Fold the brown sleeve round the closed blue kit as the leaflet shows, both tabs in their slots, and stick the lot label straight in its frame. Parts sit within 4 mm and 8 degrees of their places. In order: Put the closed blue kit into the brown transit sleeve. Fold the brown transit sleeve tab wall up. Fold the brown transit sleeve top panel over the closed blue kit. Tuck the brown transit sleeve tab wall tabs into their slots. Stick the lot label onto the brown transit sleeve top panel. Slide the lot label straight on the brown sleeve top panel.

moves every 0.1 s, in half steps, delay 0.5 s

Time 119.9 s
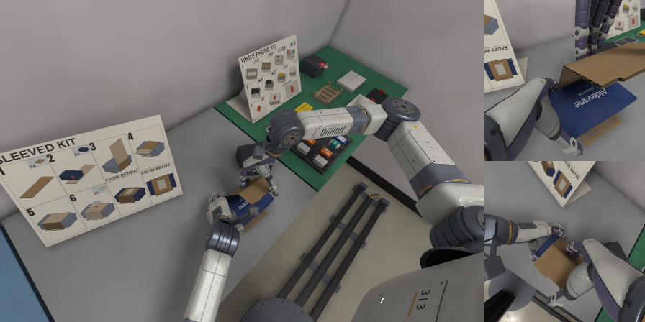C552 R535652339528583452429552549096t516488623i522606624m504606625r488607622l471604602e621597369 L519684333545585527553499415096t515522617i521387621m504387622r487384616l472391599e492650218

Lt500490503i500507502m500503500
Lt500490503i500507502
Lt500492502
Li500508503m500501500
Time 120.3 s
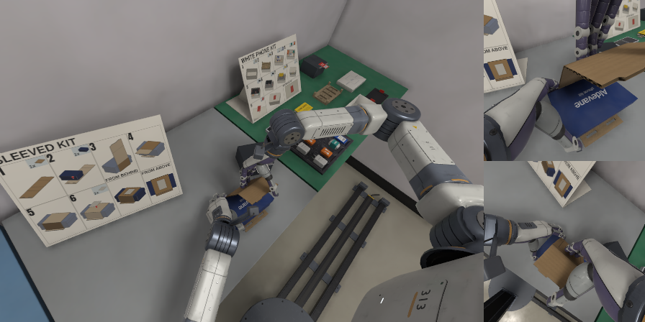C552 R535652339528583452429551549096t516488623i521606624m504606625r488607622l471604602e621597369 L519684333545585527553499415096t515519619i521388621m504390624r487389619l472393600e492650218

Lt500495501
Li499509503
hold
Lm500501501
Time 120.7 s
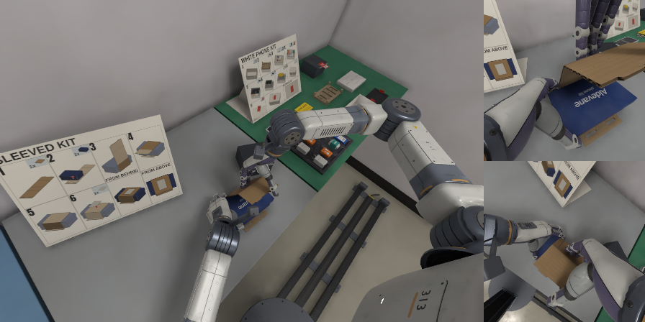C552 R535651339528583452429551549096t516488623i521606624m504606625r488607622l471604602e621597369 L519684333545585527553499415096t515514621i521389621m504393624r488395621l472397603e492650218

Lt499496501i499508503
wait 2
Lt499496501i500507503
Lt499497500i500506502
Lt499498500m501500500
Lt499499500i499506502m501499500
Lt499498501i499507503
Lt499495502i499508503m500501500
hold
Lt500499501i500502501m499498499r500495499l500496497
Li500502501
Ll500497498
Li500504502m500499500
Rm501500501 Lt500496501i500505502
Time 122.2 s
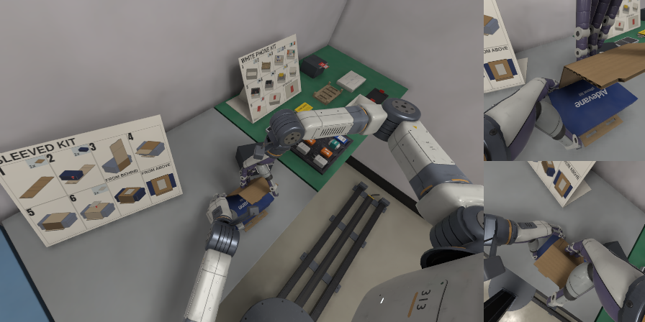C552 R535651339528583452429552549096t516488623i521606624m504606625r488607622l471604602e621597369 L519684333544585527553499415096t515516621i521389622m505393625r488395621l472397603e492650218

Lt500495501
Lt500494501i499506502
Li499506502
Lt500495501i499507502
Lt500495502
Rm500499499 Li499507503
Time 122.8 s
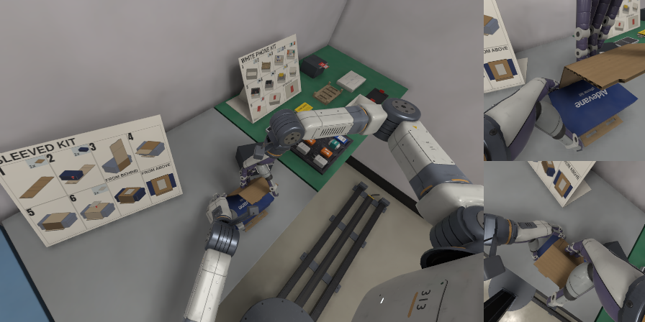C552 R535652339528583452429552549096t516488623i521606624m504607626r488607622l471604602e621597369 L519683333545585527553499415096t515518620i522389622m504391624r487390620l472393600e492650218

hold
Rm499500499 Lt499495502i499508503
hold
Lt499494502
Lt499493502i500508503
Lt499492502i500508503
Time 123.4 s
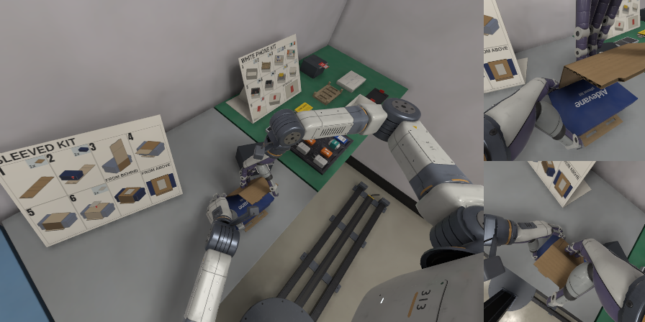C552 R535651339528583452429552549096t516488623i521606624m505606625r488607622l471604602e621597369 L519684333545585527553499415096t516516621i521389622m504391624r487390620l472393600e492650218

Ri501500500 Lt499492502
Lt499492502i499509503
Li499510503
L500502500500502500500t499493502
Li499510503
Ri500499500 Li499510503
Lt498493502
Li500510503
hold
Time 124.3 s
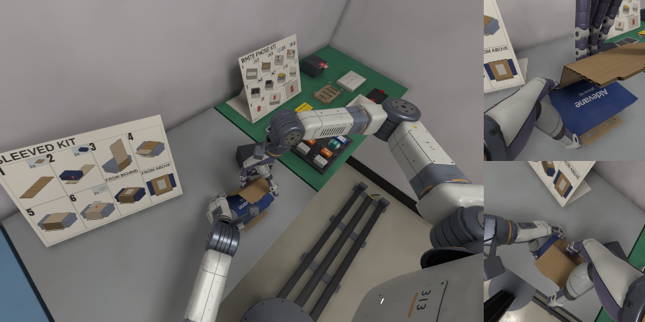C552 R535652339528583452429552549096t516488623i521606624m504607625r488607622l471604602e621597369 L519683333544585527553499415096t516515621i521390622m504391624r487390620l472393600e492650218

Ri499498501 Lt498492502
hold
Ri500499500 Li499510504
hold
hold
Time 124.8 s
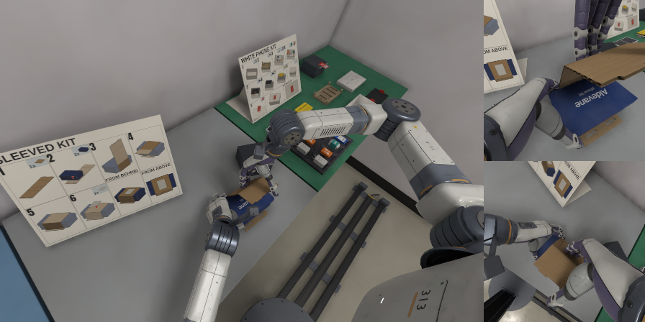C552 R535652339528583452429552549096t516488623i521606624m504607625r488607622l471604602e621597369 L519684333545585527552499415096t516516621i521391622m504391624r487390620l472393600e491650218

Ri500499500 Li499513504
Ri500497501 Lt497492502i499512504
Ri500496501 Li500513504
Ri500494502 Lt497492502
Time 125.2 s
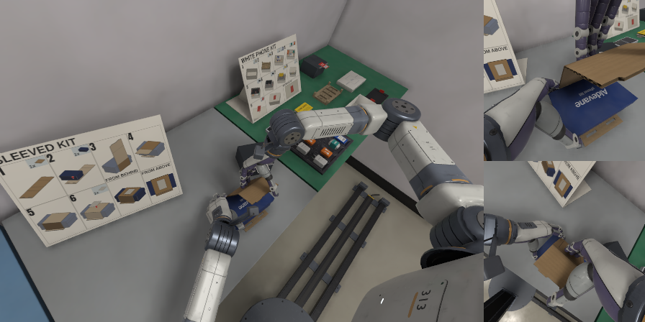C552 R535651339528583452429551549096t516488623i521605624m504607625r488607622l471604602e621597369 L519683333545585527553499415096t516515621i521389622m504391624r487390620l472393600e491650218

Ri499494502
Ri499494502 Lt497493502
Ri500495501 Li499512503
Ri500495501
Ri500496501 Li499512503
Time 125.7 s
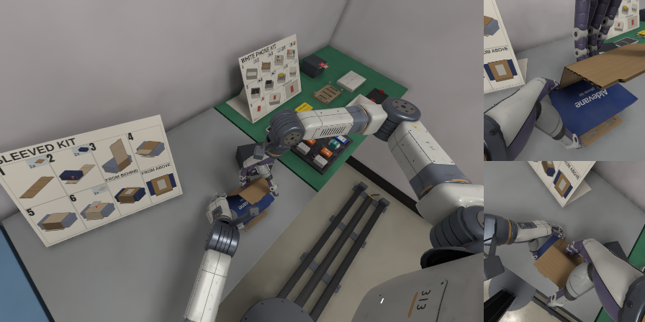C552 R535652339528583452429552549096t516488623i521603624m504607625r488607622l471604602e621597369 L519683333544585527553500415096t515516621i521390622m504391624r487390620l472393600e492650218

Ri500496501
Li499511503
Ri500498500
Ri500499500 Li499510504
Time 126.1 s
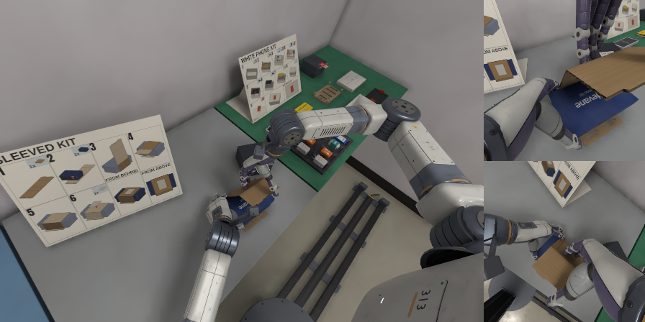C552 R535652339528583452429552549096t516488623i520598626m504607625r488607622l471604602e621597369 L519683333545585527553499415096t515517621i521391623m504391624r487390620l472393600e492650218

hold
hold
L502504499500500500500
hold
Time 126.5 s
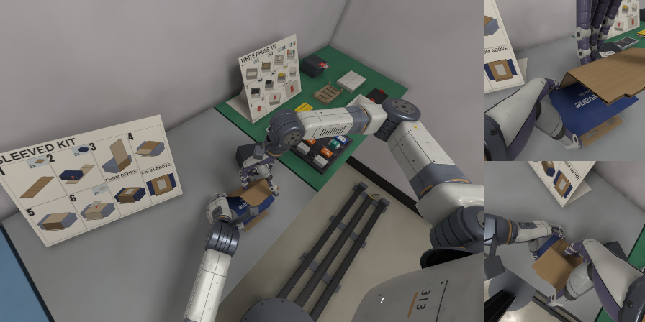C552 R535652339528583452429552549096t516488623i521595627m504607625r488607622l471604602e621597369 L519683333545585527553499415096t515517621i521392622m504391624r487390620l472393600e491650218

Ri500500501
Li499513503
Ri500502499
Ri500503499 Lt498491503
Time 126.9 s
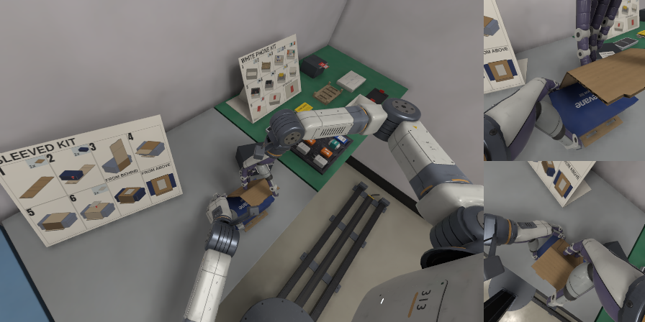C552 R535651339528583452429552549096t516488623i521596627m504607625r488607622l471604602e621597369 L519683333544585527553500415096t515517621i521390622m504391624r487390620l472393600e492650218

Ri500504498
Ri500501500 Lt499491503i500510503
hold
Ri500498501 Li500509503
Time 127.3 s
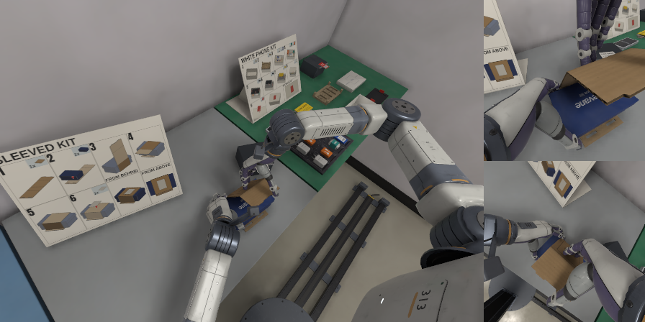C552 R535651339528583452429552549096t516488623i521596627m504607625r488607622l471604602e621597369 L519683333544585527553500415096t514517621i521392623m504391624r487390620l472393600e492650218

R509504496496504502500i501500500
R520508491495512504500i501501499
R518506492
R509502496498504501500
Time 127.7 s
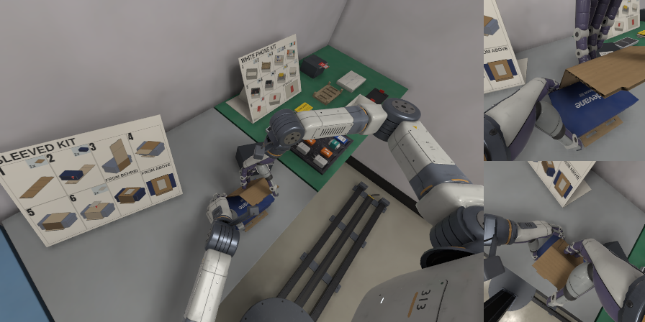C552 R535651339528583452429552549096t516488623i521600625m504607625r488607622l471604602e621597369 L519683333545585527553499415096t514518621i521392622m504391624r487390620l472393600e492650218

hold
Ri499497501 Lt499491502
Ri499496501 L500500500i499509503
Ri499495502 L500500500
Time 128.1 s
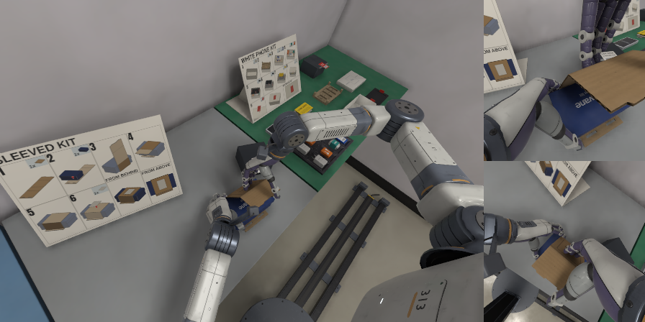C552 R536652338525583450430551550096t516488623i522600626m504607625r488607622l471604602e623597369 L519683333545585527553499415096t515518621i521392622m504391624r487390620l472393600e492650218

Ri499495501
Ri499495501
Ri500495501
Ri500495501 Lt499494502
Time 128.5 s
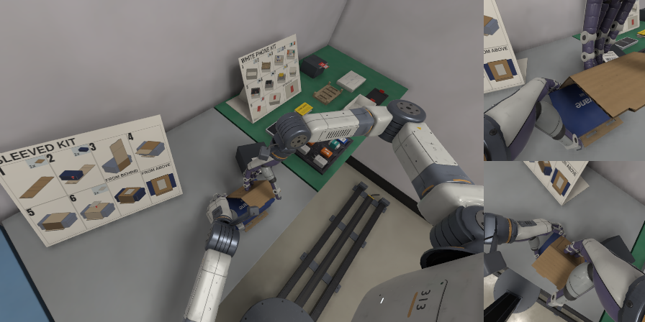C552 R537652337523583449431551551096t516488623i521601625m504607625r488607622l471604602e625597368 L519683333545585527553499415096t515517621i522392623m504391624r487390620l472393600e492650218

R507508497502506504500t499517502i501490501m500488501r500489500l501492504
R521526488502516510500t499518502i501493499m500487501r500488500l501491505 Lt499494502
R529540482505520515500t500515501i500495498m500488500r500489500l501492504 Li499510503
R523548483510516517500t500505500i500497499m500490500r500489500l500491503
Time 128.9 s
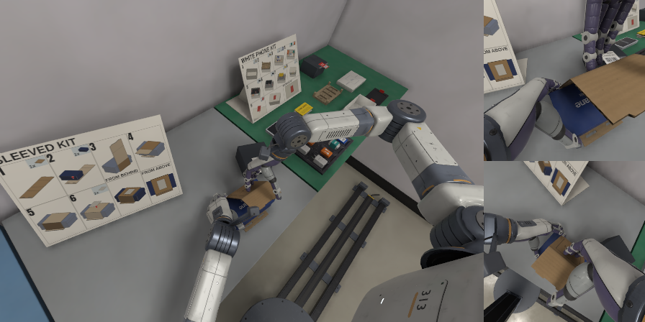C552 R537652337524583449431551551096t516488623i520597626m504607625r488607622l471604602e625597368 L519683333544585527553499415096t515515621i521391622m504391624r487390620l472393600e492650218

R509548487517510519500t500503500m500495500r500496500l500496502
R503544488522510519500m500495500r500496500l500496501 Li499509503
R503538488525510521500t500505500i500499500m500501500r500498500
R505536487528510522500t500509500i500496500m500501500
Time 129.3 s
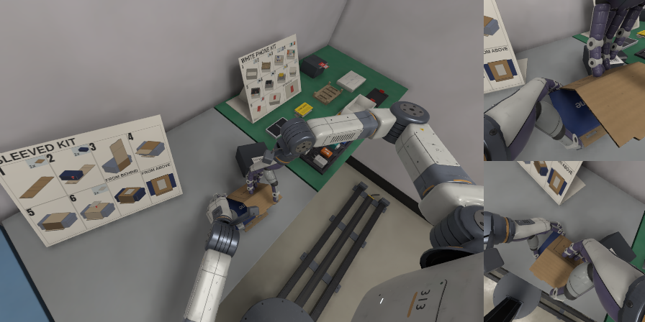C552 R539654337519584449432549555077t515501624i521589627m504597626r488598622l472598606e628598368 L519683333545585527553499415096t515517621i521392623m504391624r487390620l472393600e492650218

R507534486529510524500t501512500i500494500m500499500 Li499509503
R506530489530512526500t500496500i500502500
R502526490530512526500m500498500 Li499509503
R501524493529510524500
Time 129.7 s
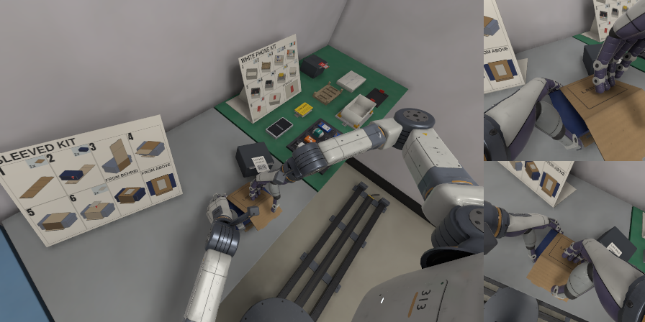C552 R541665334501591459433531567065t515507625i521586626m504587625r488589622l473589609e635601366 L519683333544585527553500415096t515517621i521392623m504391624r487390620l472393600e492650218

R500524491529510524500r499500500e489542490
R501524493531512525500 Li499509502
R501524493531512525500 Lt500492502
R501524493529510524500r500499499
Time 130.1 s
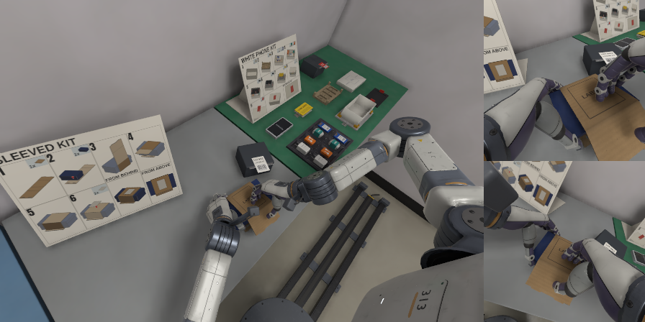C552 R542671332484596476434508575055t515515625i521582626m504587625r488587622l473588609e638607365 L519683333544585527553500415096t515517621i521391623m504391624r487390620l472393600e492650218

R501524493529510524500
R501526493531512525500 Li499508503
R499526494531512525500r500499500
R497524497531512525500r500500501e472554473
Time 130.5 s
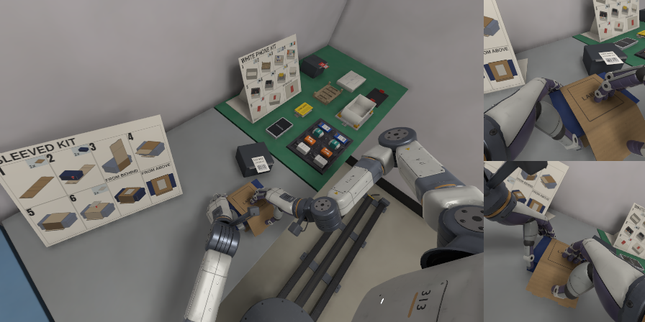C552 R541675331466594498441480579064t515507625i521586626m504587625r487587622l473588609e636616362 L519683333544585527553500415096t514517621i521392623m504391624r487390620l472393600e492650218

R496522500528510522500
R494518501522508519500
R495512502515506513500 Lt500495502
R494502505
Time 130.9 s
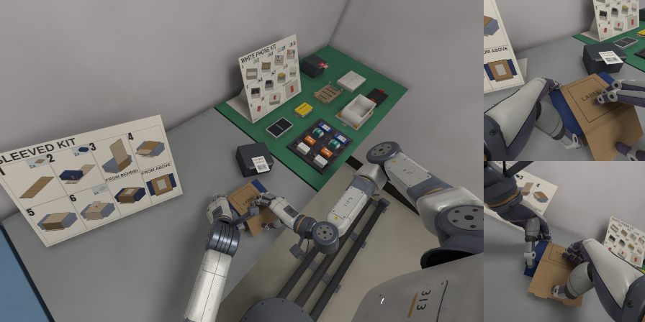C552 R541679330451585520453455576064t515507625i521586626m504587625r487587621l473588609e634628358 L519683333545585527552499415096t515515621i521391622m504391624r487390620l472393600e492650218

R492496510 Li499510503
R489490514499500498500
R489490514t501503500m500499500 Li500509503
R491494513t501508500i500497500m500498500r500495500l500498500
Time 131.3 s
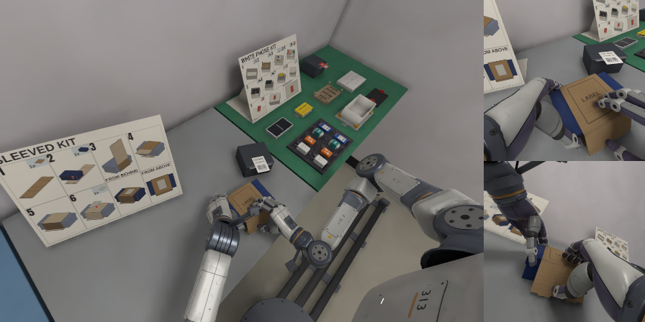C552 R540683330441571539467435568065t515507625i521586626m504587625r487587622l473588609e629638353 L519683333544585527552500415096t515515621i521390622m504391624r487390620l472393600e492650218

R492498510l500495500 Lt501492502
Rt501508500m500498500r500499500
R497500503t500507500i500498500m500497500r500499500l500496500 Lt501493502
Rt500505500 Li499510503
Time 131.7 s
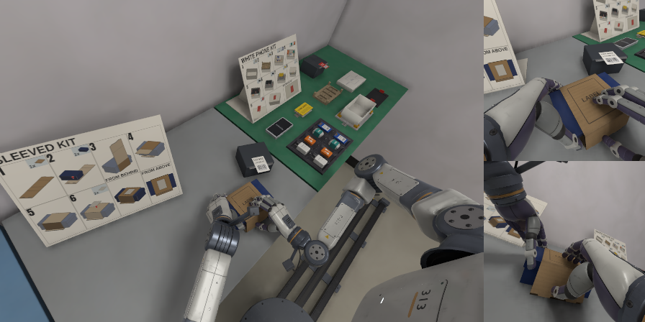C552 R538682332440568541469432567066t515506624i521586626m504587625r487587622l473588609e628638352 L519683333545585527553499415096t514517621i521392623m504391624r487390620l472393600e491650218

Rr500499500l500498500
R498502501497500499500t500502500 Lt500495502
Rt500501500i500501500 Li499510503
R500504500
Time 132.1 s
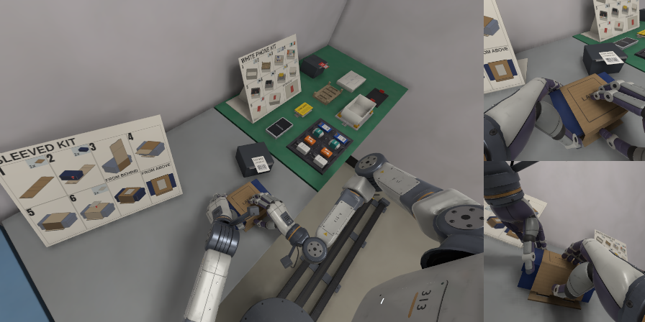C552 R537682334440568541469432567059t515510624i521584626m504584625r487584622l473583609e628638353 L519683333544585527553500415096t515515621i521390622m504391624r487390620l472393600e492650218

R500506500
R500508500t500501500
R500508500m500501500 Lt500493502
R500510500
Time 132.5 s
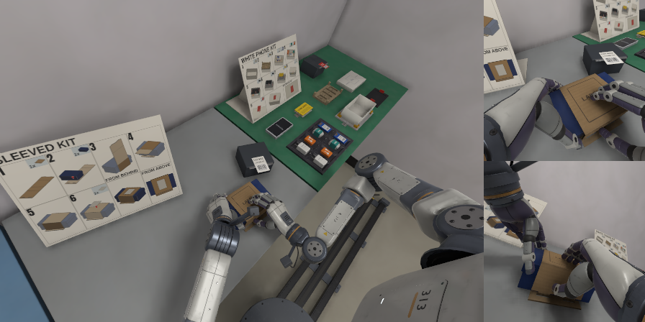C552 R537682334440569541469433567057t515510625i521582626m504582625r487584622l473581609e628638353 L519683333545585527553500415096t515517621i521391622m504391624r487390620l472393600e492650218

R500510500r500499500
R501510502i500501500m500499500r500499500
Rr500499500
R499508503r500499500
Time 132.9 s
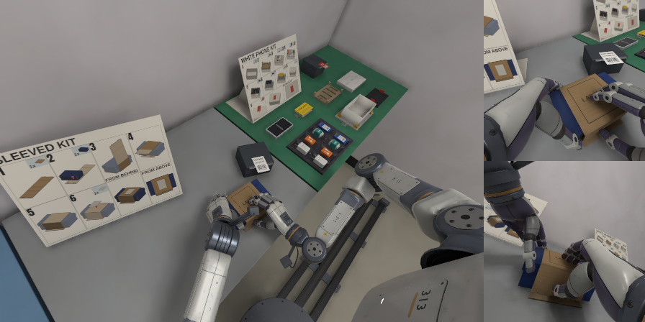C552 R537682333440569541469433567059t515509625i521583626m504583625r487584622l473581609e628638353 L519683333545585527553499415096t515517621i521392623m504391624r487390620l472393600e492650218

hold
R497508503r500499500
hold
R498508505
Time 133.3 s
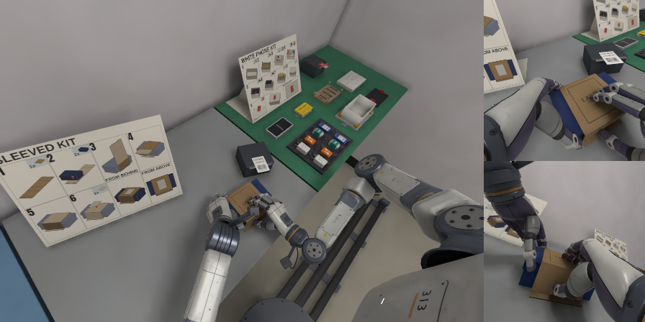C552 R537683333440568541469432567059t515510625i521583626m504585625r488586621l473581609e628638352 L519683333544585527553500415096t515516621i521391622m504391624r487390620l472393600e492650218

R496508506
hold
Li500510503
Lt500495501
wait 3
R496508506 Lt500497501
Re494496505
Li500511504
R496508506
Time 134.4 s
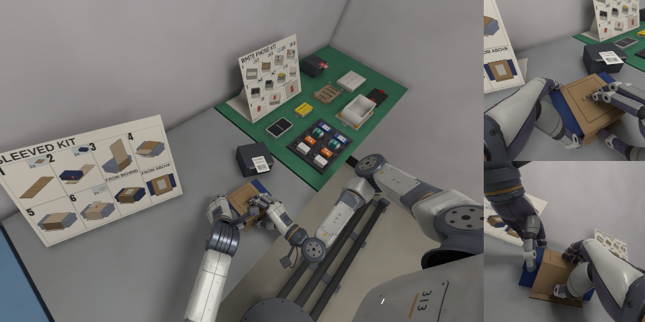C552 R537683334440568541469432567060t515509624i521584626m504585625r488586621l473581609e628638352 L519683333544585527553499415096t515514621i521390622m504391624r487390620l472393600e492650218

hold
Li499512504
R496508506 Li499513504
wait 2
R496506506 Li499513504
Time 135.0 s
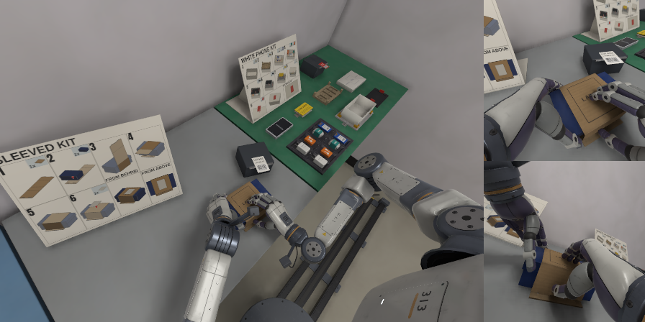C552 R537683334440568541469433567061t515509624i521584626m504585625r488586621l473581609e627638353 L519683333544585527553499415096t515515621i521390622m504391624r487390620l472393600e491650218

hold
R496504506500500500500 Li500514504
R496504506
R496504506
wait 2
R505498496501502502500t501502500m500499500 Lt499502499i499506500m500494496r500494496l500494496
R512494488503504503500t501500500i500495500m499500500l500495500 Lt499509495i499497496m500489493r500494495l500491493
R523484487506504504500i500489500m500501500 Lt500511493i499497495r500493495
R537476494507502501500i500489500l500495500 Lt499509494i500493494r500493495l500495496
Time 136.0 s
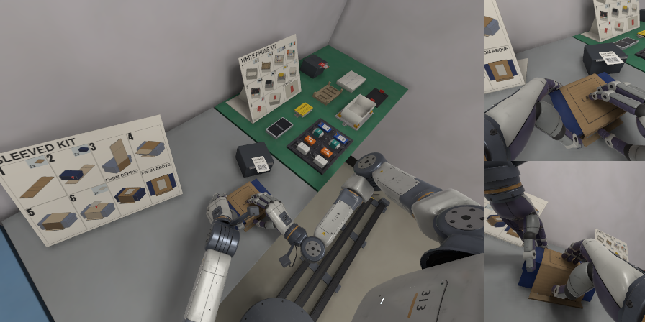C552 R537683334440569541469433567062t514507624i521584626m504584625r488585621l473581609e627638353 L519683333544585527553500415096t515516621i521391623m504391624r487390620l472393600e492650218

R556478516513502499500t500507500i500498499m500498500r500499500l500501500 Lt500503497i501491496r500495497
R568486537517500499500t501522498i500495498m500492499r500497500l500501500e552460513 L498498501i501492498
R576492551520500500500t500510500i500496500m500490500r500489500l500496500e559452515 L495490498i500495499
R575494554522500499500t500504500m500488500r500488500e558450511 L490478493t500497502i500501502m500504502r500504503l500503502
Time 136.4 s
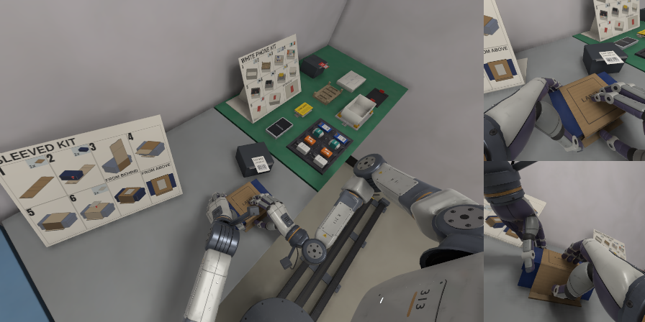C552 R538682333440567543471431566059t515508624i521581626m504584625r488585621l473578609e628638352 L519684333545585527553499415096t515522618i520391620m504382619r487385616l472386595e492650218

R567496555522502499500t499501501m500496501r500489500 L486464489499502503500t500496503i500503503
R551496558524502500500i500499500m500496500r500495500 L483456488498508505500t500497502i500500499m500501500
R517500562522500499500t500503500i500497500m500499500 L487462495496518511500t501495502i500502500m500501500
R484504562519500498500t501515496i500491498m500494498 L490472502492524517500t501499501i500502501m500501501
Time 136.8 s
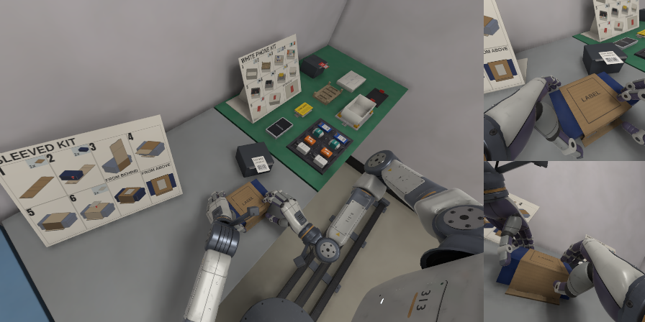C552 R548678336441564549471426561046t515517624i521573625m504581625r488584621l472577609e635634354 L519683333545585527553499415096t515527614i521382615m504380617r487379613l472384593e492650218

R462504561517502499500t500501500i500501500m500499500 L495480509491528519500t501500500m500500501
R457506555515502500500e471506509 L498484510492530521500t500497501i500503502m500502501
R462506546513500500500i500505501e471506509 L500484509492532521500t500501500i500498499m501500500
R469504534511500499500 L502484508492530521500i500499500m500500501
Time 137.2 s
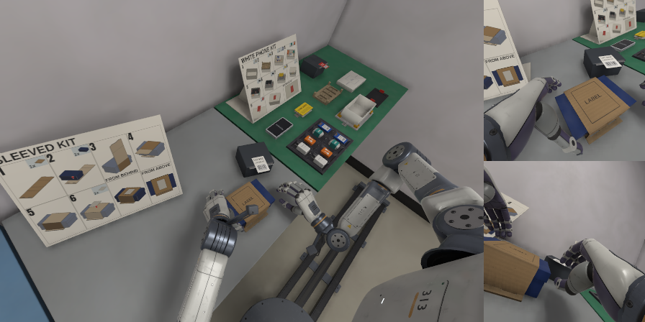C552 R561677348441556558471418549033t515523625i521570625m504572625r488570621l472572609e646625356 L516677331543586525551500414096t515523617i521383617m504383618r487383616l473389597e488647217

R484502518 L502486508494524516500
R494500507 L502490505494518511500
L499494503497510508500
Lm500500499
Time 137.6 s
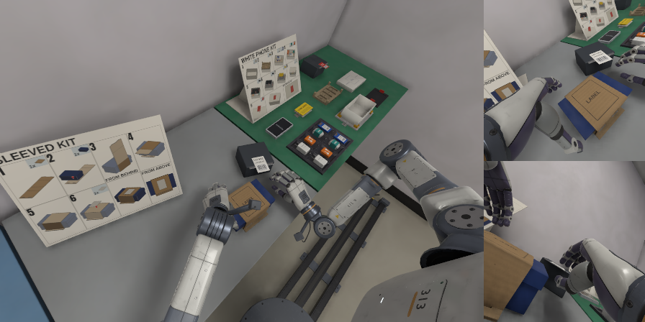C552 R555677362441547566471412537028t515526624i521569625m504569625r488570621l472572609e644624357 L515672332534593512531501405096t515520618i521385618m504384619r487383616l473389598e483639222

hold
hold
R491500509t500505500i500495500m500495500r500496500l500495500
R482500519
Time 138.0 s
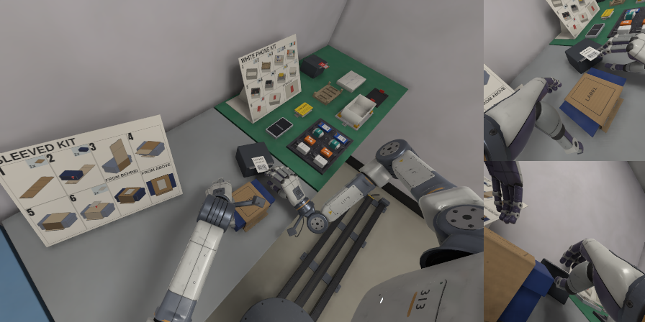C552 R552678365442545567471411534030t515525625i521569625m504569625r488570621l472572609e641625358 L515670333526597503516499401096t516522618i521384618m504383620r487383616l473389598e481633228

R478500530t500502500i500499500m500499500r500495500l500496500
R482500532t501506498i500497499m500499499
R485500531t500501500i500499500m500499500
R490500527t500504499i500497500m500498500
R495500518t500503499
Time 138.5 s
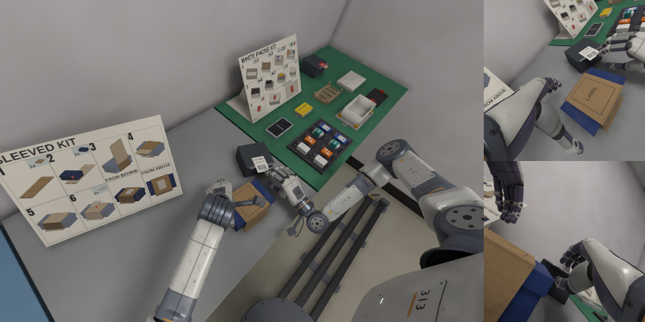C552 R551678366442545567470411534028t515526625i521568626m504568625r488569621l472571609e641625358 L514670333524597503515499401096t516522618i521384618m504383619r487383616l473389598e481632229

Rt500498500i500499500
Ri500501500
Rt500501501i500495500m500496500r500496500l500495500
Ri500495500
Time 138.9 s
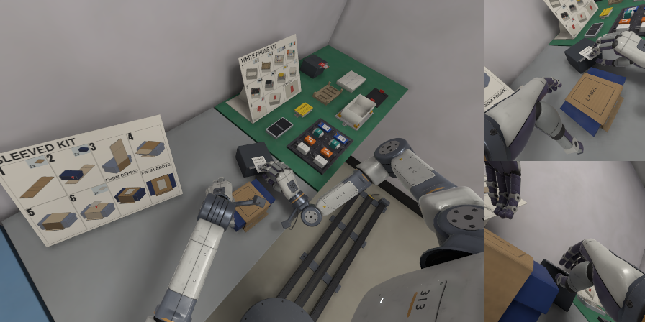C552 R548678371442545568471411534019t515531624i521564625m504565625r488565621l472567609e639624358 L514670333524597503515499401096t516522618i521384618m504383619r487383616l473389598e481632229

Ri500495500m500495500r500495500l500495500
Rt500504500i500495500m500495500r500495500l500495500
Rt500504500i500495500m500495500r500495500l500495500
Rt500504500i500494500m500495500r500495500l500495500
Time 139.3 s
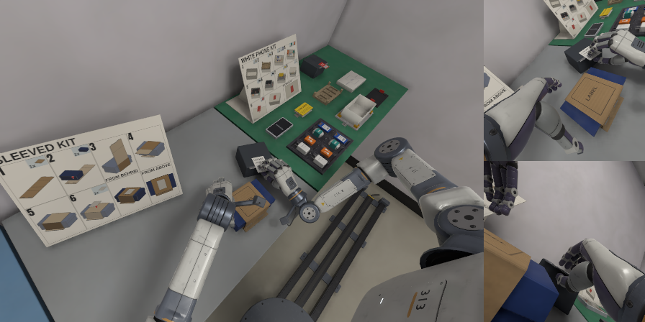C552 R547678374442545567471411534018t515531624i521563625m504564625r488564621l472567609e639624359 L514670333524597503515499401096t516522618i521384618m504383619r487383616l473389598e481632229

Rt500504500i500495500m500495500r500495500l501495500
Rt500505500i500499499m500500499r500496500
Rt500502499i500497499m500498499r500495500l500496500
Rt500506498i499494498m500497499r500494500l500495500
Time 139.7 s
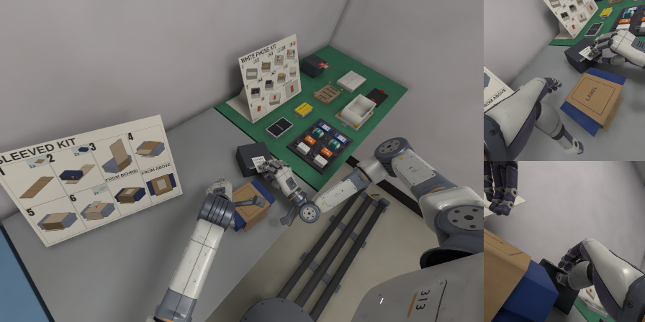C552 R547678374442545567471411534008t515534624i521557626m504558625r488558622l472560609e639624359 L514670333524597503515499401096t516522618i521384618m504383619r487383616l473389598e481632229

Rt500507497r500499499
Rt501507498r500499499
Rr500499499
Rr500499500
